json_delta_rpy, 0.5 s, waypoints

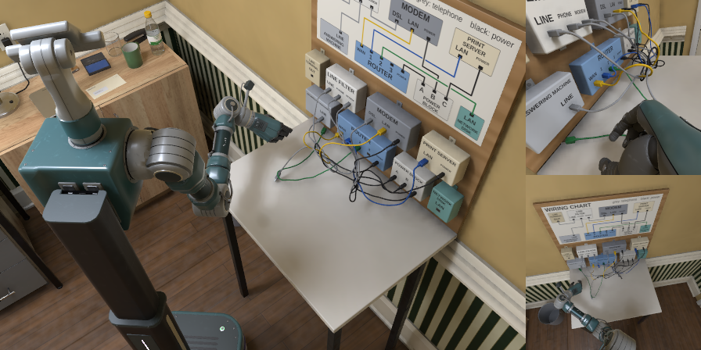R 544 -376 109, 56 -47 -69, -64 -77 0, 14, tips 15 27 124, 15 67 125, 6 43 74, -10 40 66, -22 39 60. Base. Camera -626 -485 1248, 64 11 -76, 8 -99 -8

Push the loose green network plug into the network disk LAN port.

{"arm": {"position": {"x": 41.2, "y": -71.8, "z": -75.0}, "rotation": {"roll": 0.4, "pitch": 0.1, "yaw": 0.5}, "thumb": {"thumb_x": 0.1, "thumb_y": -0.2, "thumb_z": 0.0}, "index": {"index_x": -0.1, "index_y": 0.1, "index_z": 0.0}, "middle": {"middle_x": -0.1, "middle_y": -0.1, "middle_z": -0.4}, "ring": {"ring_x": -0.1, "ring_y": 0.1, "ring_z": -0.4}, "little": {"little_x": 0.5, "little_y": 0.1, "little_z": -0.3}}, "base": {"forward": -0.2, "left": 0.3, "turn_left": 0.0}}
